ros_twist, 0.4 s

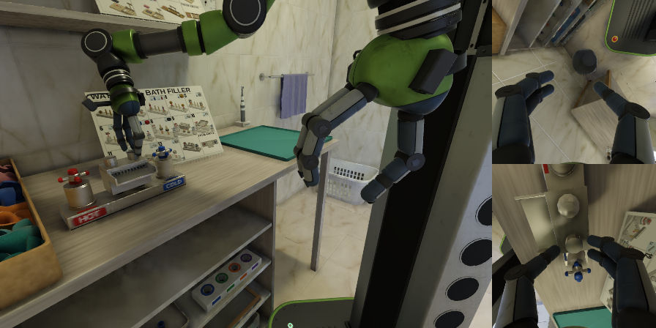R 590 -148 141, 5 -4 -100, 67 -74 6, 40, tips 0 -29 145, 12 28 146, -12 28 146. L 210 221 202, 38 0 -93, -93 0 -38, 60, tips 0 39 145, 12 -38 146, -12 -38 146. Base. Camera 325 449 314, -4 -93 -36, -100 5 -2

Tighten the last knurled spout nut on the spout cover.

right_twist: {linear: {x: -0.002, y: -0.003, z: -0.002}, angular: {x: -0.11, y: -0.37, z: 2.00}}
right_gripper: {position: 0.040}
right_thumb: {thumb_x: 0.000, thumb_y: 0.000, thumb_z: 0.000}
right_index: {index_x: 0.000, index_y: 0.000, index_z: 0.000}
right_middle: {middle_x: 0.000, middle_y: 0.000, middle_z: 0.000}
left_twist: {linear: {x: -0.001, y: 0.001, z: 0.000}, angular: {x: 0.00, y: 0.00, z: 0.00}}
left_gripper: {position: 0.060}
left_thumb: {thumb_x: 0.000, thumb_y: 0.000, thumb_z: 0.000}
left_index: {index_x: 0.000, index_y: 0.000, index_z: 0.000}
left_middle: {middle_x: 0.000, middle_y: 0.000, middle_z: 0.000}
cmd_vel: {linear: {x: 0.000, y: 0.000}, angular: {z: 0.000}}
